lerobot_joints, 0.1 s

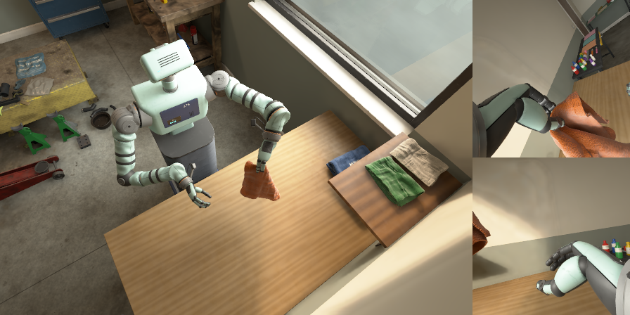R joints 23 30 -40 125 -8 -68 131, 489 -64 244, 65 64 -41, 76 -53 37, 30, tips 13 18 104, 18 61 105, 4 60 105. L joints 82 46 -21 84 109 -104 36, 564 131 512, 19 -18 -97, -69 67 -26, 5, tips 15 -26 105, 18 -51 108, 4 -37 97. Torso joints 304. Base. Camera 869 -167 1342, -41 26 -88, 49 87 3
{"right_j1.pos": 22.6, "right_j2.pos": 29.6, "right_j3.pos": -40.1, "right_j4.pos": 125.4, "right_j5.pos": -8.3, "right_j6.pos": -67.7, "right_j7.pos": 131.5, "right_grip.pos": 37, "right_thumb_x.pos": 12.9, "right_thumb_y.pos": 18.1, "right_thumb_z.pos": 104.5, "right_index_x.pos": 17.8, "right_index_y.pos": 60.6, "right_index_z.pos": 105.4, "right_middle_x.pos": 3.8, "right_middle_y.pos": 60.4, "right_middle_z.pos": 105.4, "left_j1.pos": 82.1, "left_j2.pos": 46.0, "left_j3.pos": -20.9, "left_j4.pos": 84.4, "left_j5.pos": 109.2, "left_j6.pos": -103.6, "left_j7.pos": 36.1, "left_grip.pos": 7, "left_thumb_x.pos": 14.8, "left_thumb_y.pos": -26.0, "left_thumb_z.pos": 105.4, "left_index_x.pos": 18.1, "left_index_y.pos": -50.7, "left_index_z.pos": 107.6, "left_middle_x.pos": 4.0, "left_middle_y.pos": -37.1, "left_middle_z.pos": 96.7, "t1.pos": 304.3, "forward.pos": 0.0, "left.pos": 0.0, "turn_left.pos": 0.0}

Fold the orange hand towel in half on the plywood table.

{"right_j1.pos": 23.7, "right_j2.pos": 24.8, "right_j3.pos": -39.5, "right_j4.pos": 124.8, "right_j5.pos": -9.1, "right_j6.pos": -70.0, "right_j7.pos": 134.6, "right_grip.pos": 38, "right_thumb_x.pos": 12.4, "right_thumb_y.pos": 17.5, "right_thumb_z.pos": 104.4, "right_index_x.pos": 17.7, "right_index_y.pos": 60.8, "right_index_z.pos": 105.5, "right_middle_x.pos": 3.8, "right_middle_y.pos": 59.7, "right_middle_z.pos": 105.1, "left_j1.pos": 82.0, "left_j2.pos": 46.0, "left_j3.pos": -20.8, "left_j4.pos": 84.4, "left_j5.pos": 109.2, "left_j6.pos": -103.5, "left_j7.pos": 36.1, "left_grip.pos": 3, "left_thumb_x.pos": 12.7, "left_thumb_y.pos": -28.6, "left_thumb_z.pos": 104.8, "left_index_x.pos": 18.3, "left_index_y.pos": -53.5, "left_index_z.pos": 107.9, "left_middle_x.pos": 4.2, "left_middle_y.pos": -36.3, "left_middle_z.pos": 96.6, "t1.pos": 304.7, "forward.pos": 0.0, "left.pos": -0.1, "turn_left.pos": 0.0}
